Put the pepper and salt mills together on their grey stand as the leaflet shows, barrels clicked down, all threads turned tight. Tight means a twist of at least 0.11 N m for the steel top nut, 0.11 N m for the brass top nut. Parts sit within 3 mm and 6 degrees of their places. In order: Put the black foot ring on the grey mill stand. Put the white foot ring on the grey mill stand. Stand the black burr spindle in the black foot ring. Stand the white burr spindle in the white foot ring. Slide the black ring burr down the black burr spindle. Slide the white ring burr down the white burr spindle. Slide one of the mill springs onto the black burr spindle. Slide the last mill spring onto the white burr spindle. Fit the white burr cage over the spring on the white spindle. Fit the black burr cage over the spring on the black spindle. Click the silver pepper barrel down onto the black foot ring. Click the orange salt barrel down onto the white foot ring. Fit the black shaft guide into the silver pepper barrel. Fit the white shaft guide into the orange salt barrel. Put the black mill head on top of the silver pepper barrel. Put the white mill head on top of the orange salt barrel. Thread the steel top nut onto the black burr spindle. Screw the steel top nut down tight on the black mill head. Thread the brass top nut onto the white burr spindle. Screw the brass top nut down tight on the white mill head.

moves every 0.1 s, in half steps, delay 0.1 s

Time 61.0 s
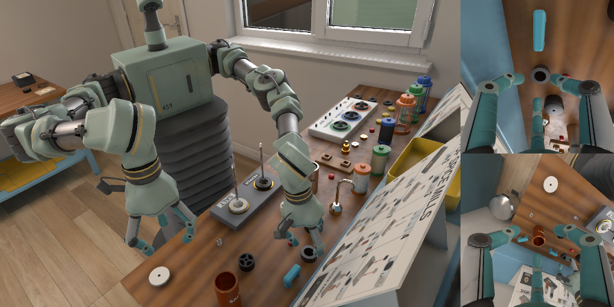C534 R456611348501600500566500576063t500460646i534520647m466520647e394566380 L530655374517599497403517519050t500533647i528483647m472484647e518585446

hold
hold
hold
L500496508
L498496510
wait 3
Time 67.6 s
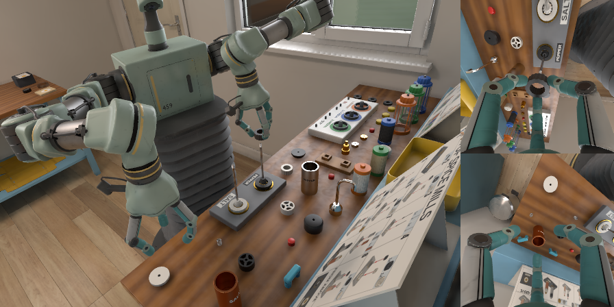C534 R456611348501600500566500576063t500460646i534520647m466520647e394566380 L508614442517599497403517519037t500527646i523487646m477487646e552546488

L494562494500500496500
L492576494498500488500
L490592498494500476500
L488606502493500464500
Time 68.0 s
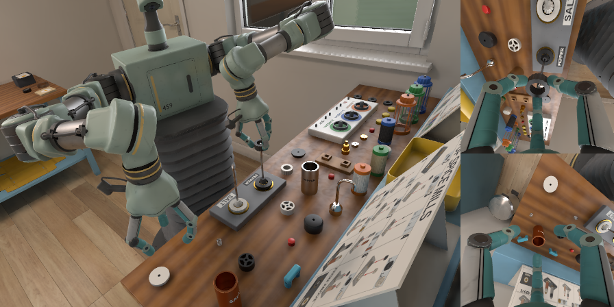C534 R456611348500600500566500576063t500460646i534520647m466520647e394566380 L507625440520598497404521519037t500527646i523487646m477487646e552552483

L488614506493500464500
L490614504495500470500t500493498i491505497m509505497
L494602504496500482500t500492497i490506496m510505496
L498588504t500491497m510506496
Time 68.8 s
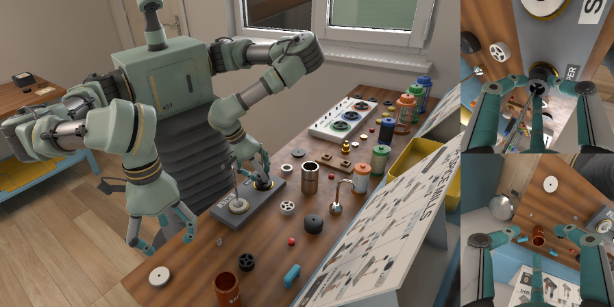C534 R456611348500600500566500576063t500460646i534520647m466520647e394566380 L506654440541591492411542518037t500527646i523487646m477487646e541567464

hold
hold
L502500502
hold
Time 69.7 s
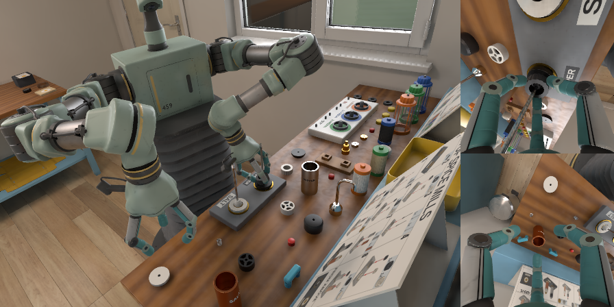C534 R456611348501600500566500576063t500460646i534520647m466520647e394566380 L506655440541591492411541518039t500526646i524485647m476486647e541568463

Li503499500m497499500
Lt500506501
Lt500506501
Lt500507502
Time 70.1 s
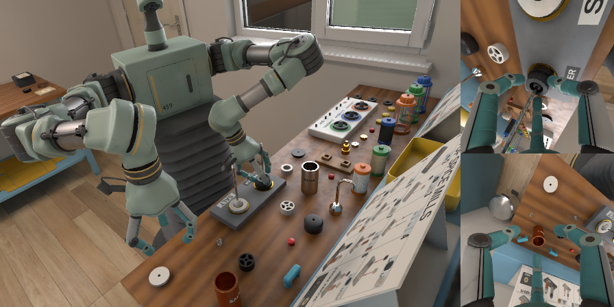C534 R456611348501600500566500576063t500460646i534520647m466520647e394566380 L506655440541591492411542518045t500528645i527484647m473484647e541568463

Lt500507502
Lt500507502
Lt500508502
L496492504
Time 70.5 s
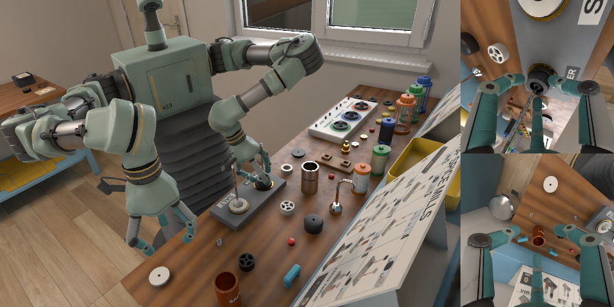C534 R456611348501600500566500576063t500460646i534520647m466520647e394566380 L506655440541591492411542518046t500529645i527484647m473484647e541568463

L490478504t500509502
L480454506t500504501i501500499
L470424507t500497500m499499500e486456500
L466396509i501500500
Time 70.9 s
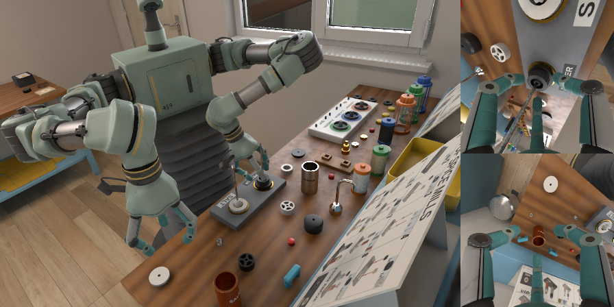C534 R456612348500600500566500576063t500460646i534520647m466520647e394566380 L504651441541591492411542518051t500536647i528484646m473484647e540566463

L470374509
L480362508500498500500
L490356506
L498372504500488502500
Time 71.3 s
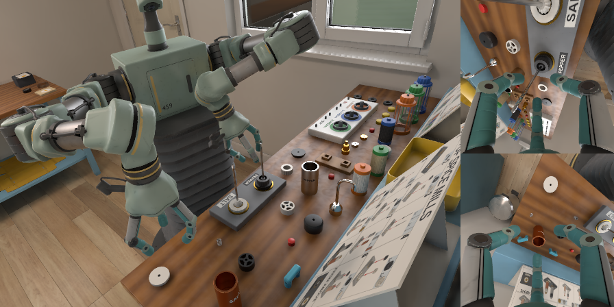C534 R456611348501600500566500576063t500460646i534520647m466520647e394566380 L500631442541591492411542517050t500533647i528484647m472483647e538554465

L502400504500474504500
L506430506500462506500
L512448508502454506500
L518458512500452506500
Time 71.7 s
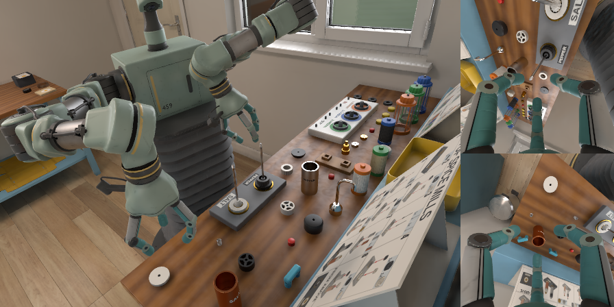C534 R456611348501600500566500576063t500460646i534520647m466520647e394566380 L500615442540592498408540505050t500533647i528484647m472483647e537542472

L526468518500450506500
L532482525498450506500
L535494527498450506500e539524527
L535504527498450506500
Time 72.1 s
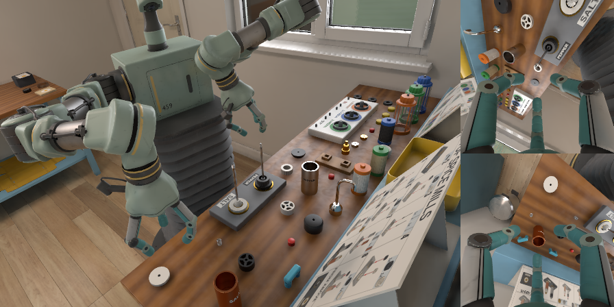C534 R456611348501600500566500576063t500460646i534520647m466520647e394566380 L504611445535593508409536479050t500533647i528484647m472483647e540541476

L535510527498450506500
L535512527498450506500
L535514527498450506500
L535514527496450506500
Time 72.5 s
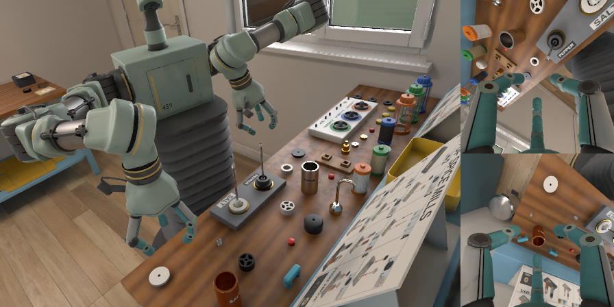C534 R456611348501600500566500576063t500460646i534520647m466520647e394566380 L510612449528595516418533454050t500533647i528484647m472483647e547545481

L535514527496450504500
L535514527496450504500
L535514527496450504500
L535514527494450504500
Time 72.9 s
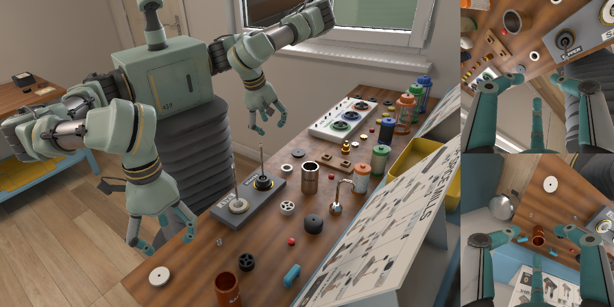C534 R456611348501600500566500576063t500460646i534520647m466520647e394566380 L515615453520596521433529431050t500533647i528484647m472483647e554551487

L535514527494450504500
L535514527494450502500
L535514527494452502500
L533516527494452502500
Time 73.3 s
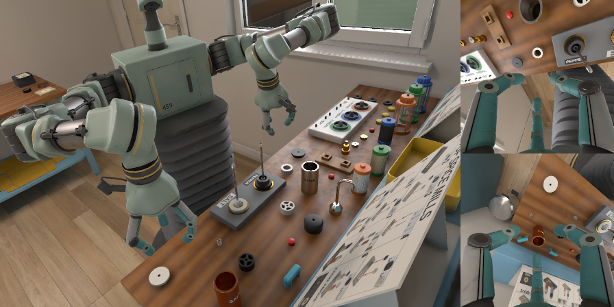C534 R456611348501600500566500576063t500460646i534520647m466520647e394566380 L521618457512597523455526414050t500533647i528484647m472483647e560556495

L532520525494452502500
L528526523494450502500
L524530520494450502500
L520534516494450500500
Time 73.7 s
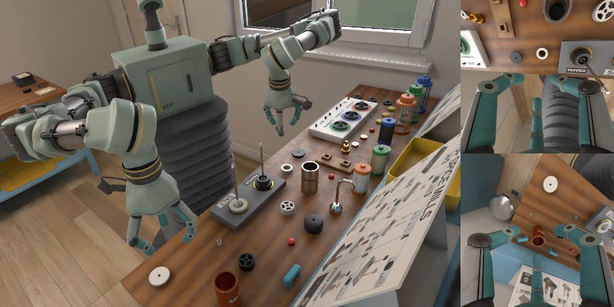C534 R456611348501600500566500576063t500460646i534520647m466520647e394566380 L526622460504598522480522405050t500533647i528484647m472483647e565561504

L516538514492450500500
L512550510494454500500
L508570510494462500500
L506594506496474500500
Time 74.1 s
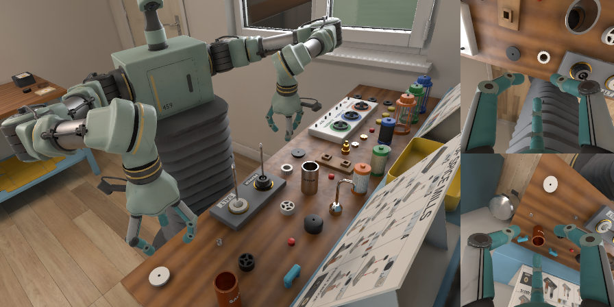C534 R456611348500600500566500576063t500460646i534520647m466520647e394566380 L529629462498598518507518402050t500533647i528484647m472483647e568569510

L502616504
L500616504
L498600502
L498572502
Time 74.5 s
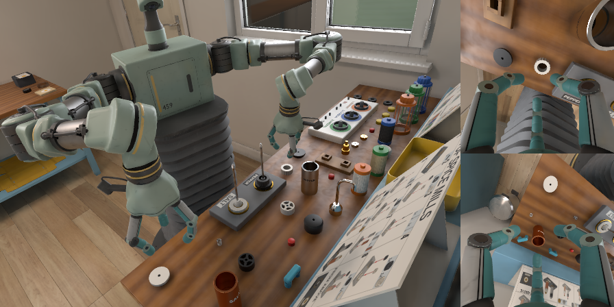C534 R456611348500600500566500576063t500460646i534520647m466520647e394566380 L530647463497598517515518403050t500533647i528484647m472483647e569580511

L498546502
L498524502
hold
L498502502
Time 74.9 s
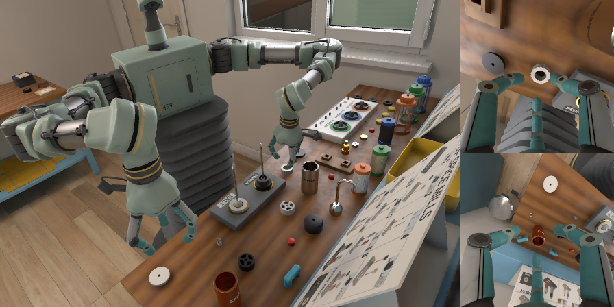C534 R456611348500600500566500576063t500460646i534520647m466520647e394566380 L530655463497598517515517403050t500533647i528484647m472483647e569586511

hold
hold
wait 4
L498514500500500498500
L498530500500498498500
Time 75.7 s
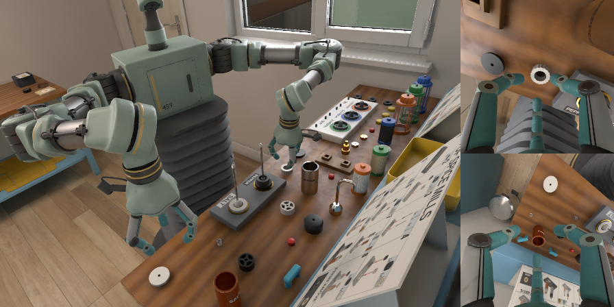C534 R456611348500600500566500576063t500460646i534520647m466520647e394566380 L529655463497599517515517403050t500533647i528484647m472483647e569586511

L496544502
L498544502
L498538502
L498530502
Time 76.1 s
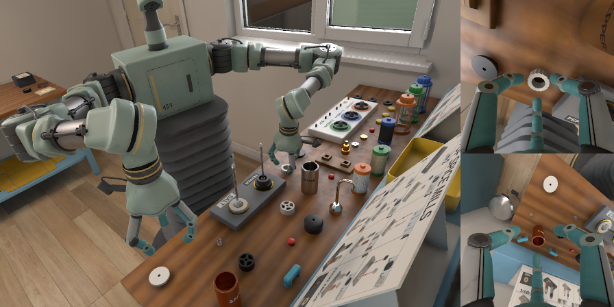C534 R456611348500600500566500576063t500460646i534520647m466520647e394566380 L529662463498598517516517403050t500533647i528484647m472483647e569590510

hold
L498508502
hold
hold
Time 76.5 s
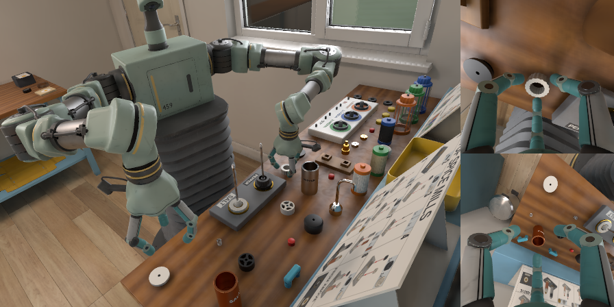C534 R456611348500600500566500576063t500460646i534520647m466520647e394566380 L529665463498599517516517403050t500532646i528484647m472483647e568592510

hold
Lt500495500i495503500m505503500
hold
Li495503500
Lt500496500i495503500m505503500
Lt500501500i499500500m505503500
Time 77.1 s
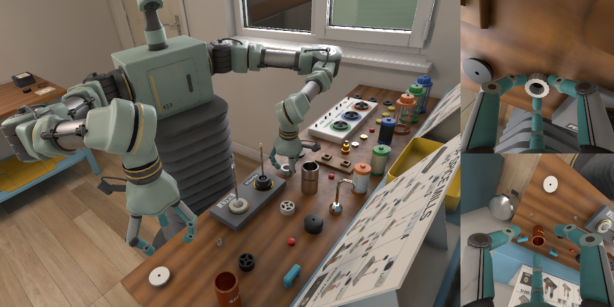C534 R456611348500600500566500576063t500460646i534520647m466520647e394566380 L529665463498599517516517403040t500528646i524486647m476486647e568592510

Lt500499500i497502499m502502499
Lt500495498i493504497m506504497
Lt500493498i491505496m507504496
L500486500
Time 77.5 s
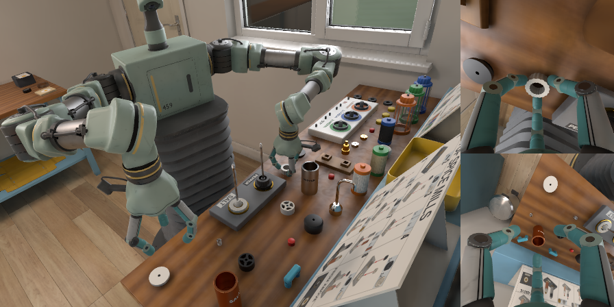C534 R456611348500600500566500576063t500460646i534520647m466520647e394566380 L529665463498599517516517403038t500528646i523487647m477487647e568592510

L498462500
L498428498500492500500
L496394498500480500500
L492370494500466500500
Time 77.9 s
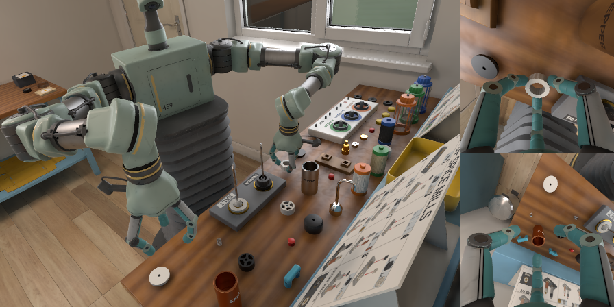C534 R456611348500600500566500576063t500460646i534520647m466520647e394566380 L529659462497599517518517403037t500527646i523487646m477487646e569590510

L486356490500458500500
L478354482500452500500t500493498i492505497m508504498
L471356473502452500500t500492497i490506496m509505497
L461362461502450500500t500491497i489506496m510506496
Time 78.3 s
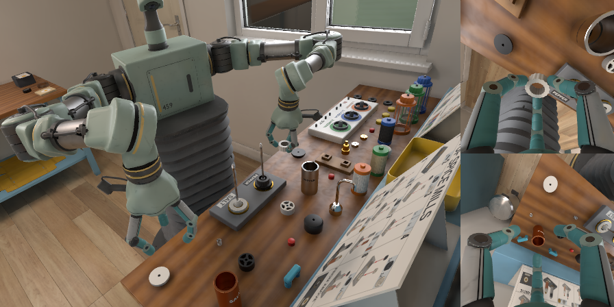C534 R456611348500600500566500576063t500460646i534520647m466520647e394566380 L526634460493599515543517411037t500527646i523487646m478487646e569577510

L449372447502450500500
L437386435500450500500
L424406421500452500500i489507496
L414428410500452500500
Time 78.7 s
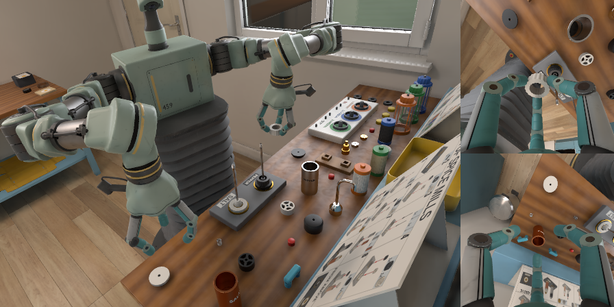C534 R456611348500600500566500576063t500460646i534520647m466520647e394566380 L517614449489599513566517427037t500527646i523487646m478487646e564568498

L406450402500450500500
L400468398500450500500
L398482396500450500500
L400494398498454502500
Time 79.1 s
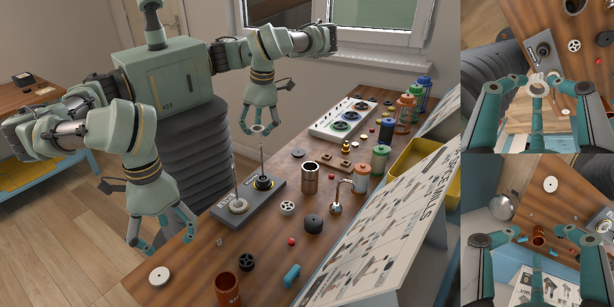C534 R456611348500600500566500576063t500460646i534520647m466520647e394566380 L503608435486598511582517445037t500527646i523487647m478487646e557566484

L408504404498462502500
L424514421498472500500
L445524443
L467530467498492500500
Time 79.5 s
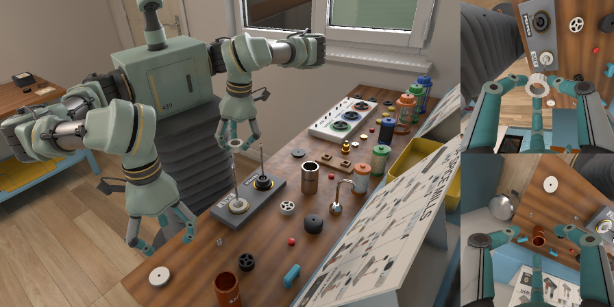C534 R456611348501600500566500576063t500460646i534520647m466520647e394566380 L488610418485599507592517464037t500527646i523487647m478487646e543568465

L484526486
L494518498
hold
hold
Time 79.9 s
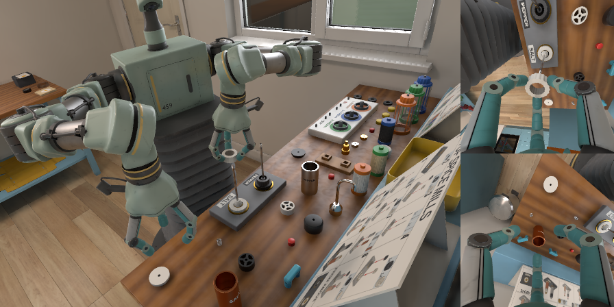C534 R456611348501600500566500576063t500460646i534520647m466520647e394566380 L486614416484598507592517465037t500527646i523487647m478487646e541570463

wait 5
L502496504
hold
hold
L504518506500500498500
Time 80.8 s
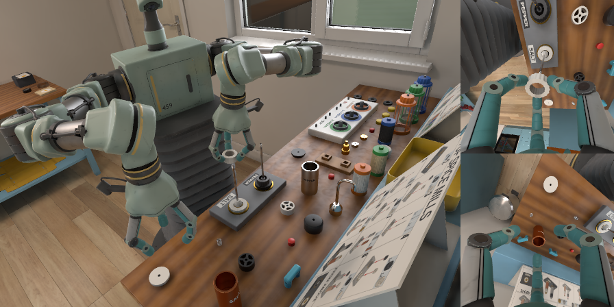C534 R456611348501600500566500576063t500460646i534520647m466520647e394566380 L486614416484598507592517465037t500527646i523487647m478487646e541571463

L506540508
L508564508502500502500
L510578506504500510500
L512594504510500524500e520598516
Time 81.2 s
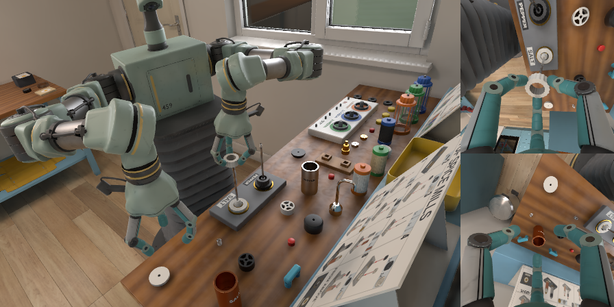C534 R456611348501600500566500576063t500460646i534520647m466520647e394566380 L486619417484599507592517465037t500527646i523487647m478487646e542574464

L512606502513500534500e518616520
L510614502513500536500
L508616500509500530500
L504604502506500518500
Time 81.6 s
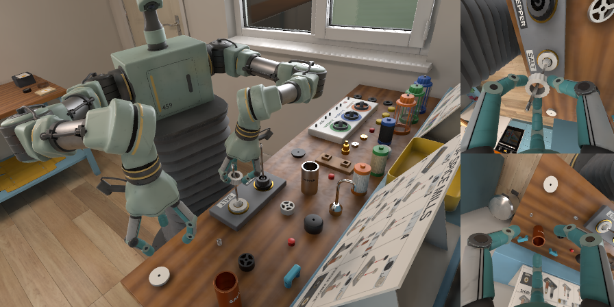C534 R456612348501600500566500576063t500460646i534520647m466520647e394566380 L488636417470594513588533467037t500527646i523487647m478487646e545591466

L502588502
L500566504
L500546504
L500526504
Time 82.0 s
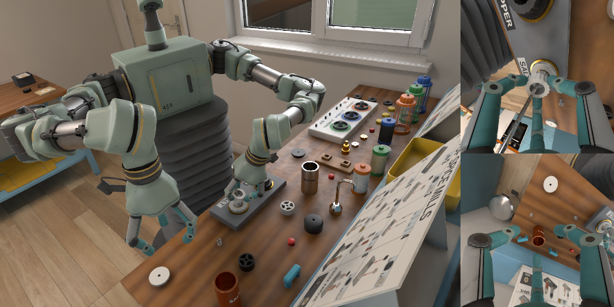C534 R456611348501600500566500576063t500460646i534520647m466520647e394566380 L488651417462591516585541468037t500527646i523487647m478487646e545603469

hold
hold
hold
R508512522500498500500t500508500i492496500m508496500 Lt500496498i494503498m505503498
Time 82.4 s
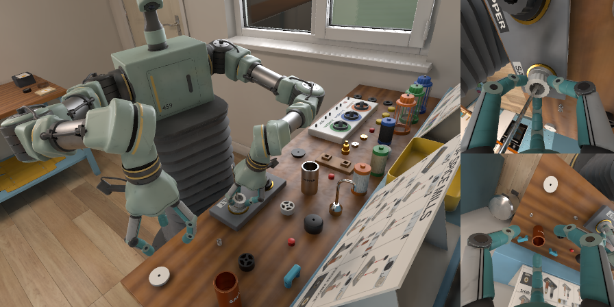C534 R456611348501600500566500576063t500460646i534520647m466520647e394566380 L488655417462591516585541468036t500527646i523487647m478487646e545605469

R515528542500494500500t500512500i489494500m511494500 Lt500501500i499500500m500501500
R525548568500488500500t500512500i489494500m511494500 Lt500502500i501499500m499499500
R532562587500482500500t500512500i489494500m511493500 L500496502t500503501i502499500m498499500
R536570597500478500500t500504500i498499499m502498499 L506484500t500504501i503499500m497499500
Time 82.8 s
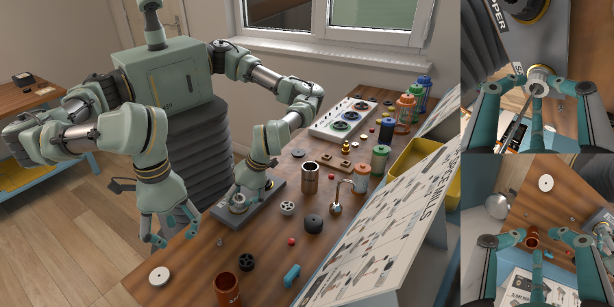C534 R459617355500600500562500578040t500472646i524514647m476514647e393569380 L488655417462591516585541468040t500527646i524486647m476486647e545605469

R540574603500476500500t500504499i494496498m507496498 L512468496
R538578603500476500500t500503500i497498500m504498500 L524440492t500502500i503499500m498499500
R538580603500476500500t500504500 L532416491m498499500
R536586599502476500500t500504501i498499501 L534390493t500501500
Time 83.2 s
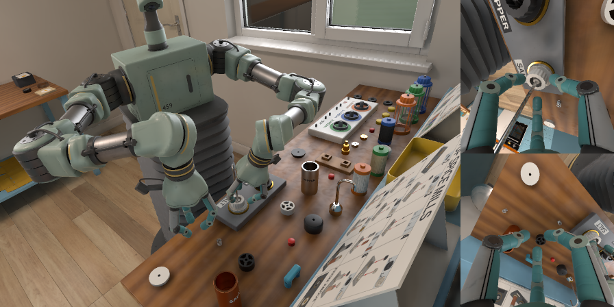C534 R465629371500600500552500586026t500478646i519511646m482510646e395578379 L491649416462591516585541468046t500531647i527485647m474485647e546602469

R534590591502476500500t500503499i495497498m505497498 L536378499
R528596579502478500500t500501500i498499500m501499500 L560390513498500496500
R523596562500480498500 L587412530496500492500
R515582544i501501501 L611434540496500486500
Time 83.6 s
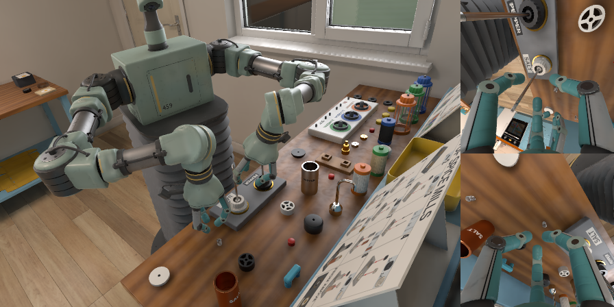C534 R471645385500600500540500592020t500481646i516509646m485509646e400588379 L498631416463592515586540467048t500532647i528484647m472484647e548589469

R509564526 L621446546494500484500i499500500
R504542514500498500500 L625450546494500482500
R500528506 L627452548492500482500
L627454548492500482500
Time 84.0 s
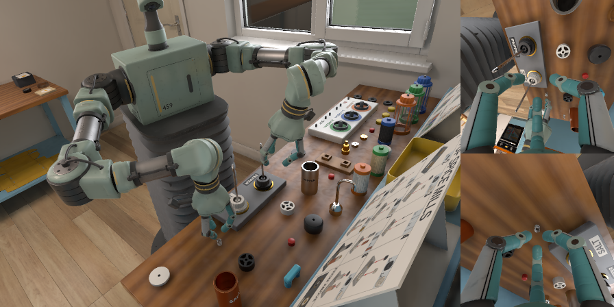C534 R473655389500600500536500593021t500481646i516509647m484509647e402596380 L518623422471595512589531466048t500532647i528484647m472484647e556578480

L627456548492500480500
L627458548494500480500
L627458546494500480500
L627460546494500480500
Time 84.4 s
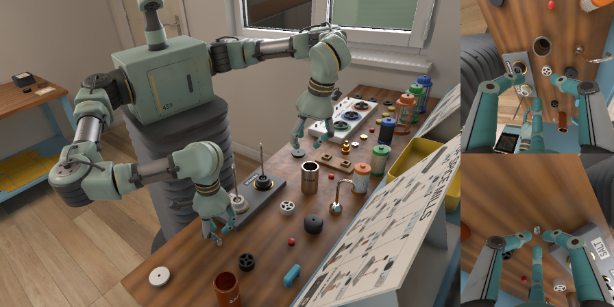C534 R473657389500600500536500593021t500481646i516509647m484509647e403598381 L540616429482598508592520465047t500532647i527484647m472484647e562570493

L627460546492500480500
L627462548492500480500
L627466548492500482500
L625474548494500482500
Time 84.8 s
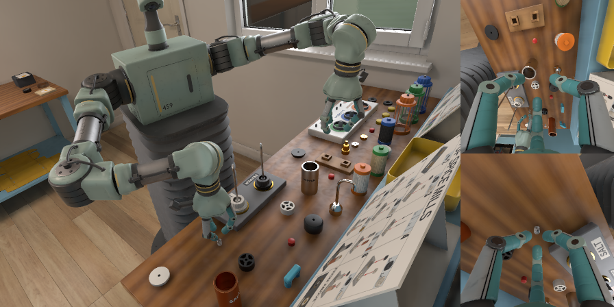C534 R473657389500600500536500593021t500481646i516509647m484509647e403598381 L562610436492600503593509465047t500532647i527484647m472484647e565563503

L621482544494500484500
L597498536
L571510527
L538518515
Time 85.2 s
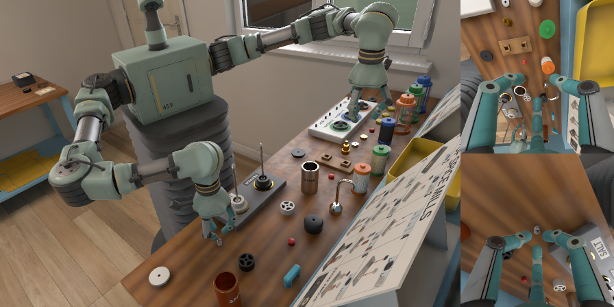C534 R473657389500600500536500593021t500481646i516509647m484509647e403598381 L581608443499600500594501465047t500532647i527484647m472484647e566561511

L516516508
L502510502
hold
hold
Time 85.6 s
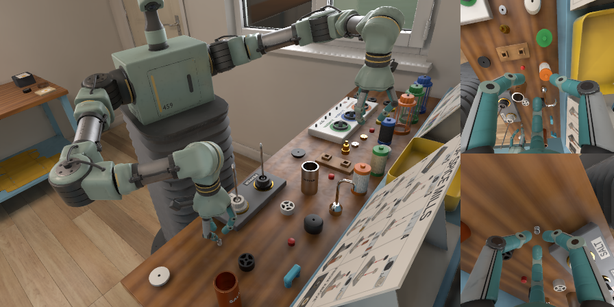C534 R473657389500600500536500593021t500481646i516509647m484509647e403598381 L585611444500600500594500465047t500532647i527484647m472484647e567562512

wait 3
R496498500
L492496500
R496498498 L492496498
R496498500
hold
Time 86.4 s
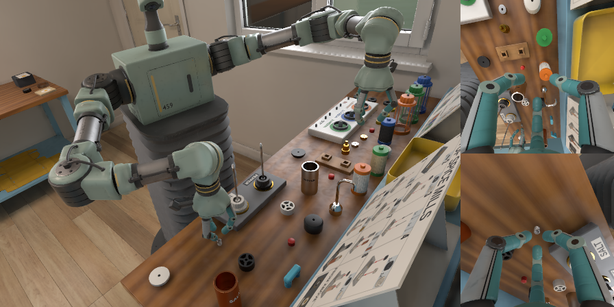C534 R473657389500600500536500593021t500481646i516509647m484509647e402598380 L584611444500600500594500465047t500532647i527484647m472484647e567562512

hold
R498502500
R498520500
R498538500
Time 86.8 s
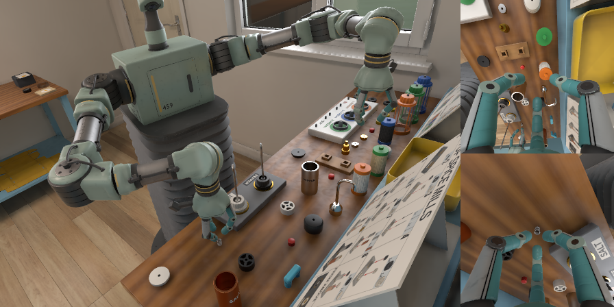C534 R473657389500600500536500593021t500481646i516509647m484509647e402598380 L584611444500600500594500465047t500532647i527484647m472484647e567562512

R496546502
R498542502
R498528502
hold
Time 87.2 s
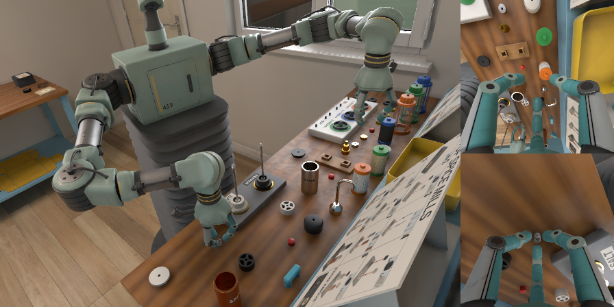C534 R472665389500600500536500593021t500481646i516509647m484509647e402603381 L584611444500600500594500465047t500532647i527484647m472484647e567562512

hold
hold
hold
Rt500504500i496498500m504498500
Rt500505500i496497500
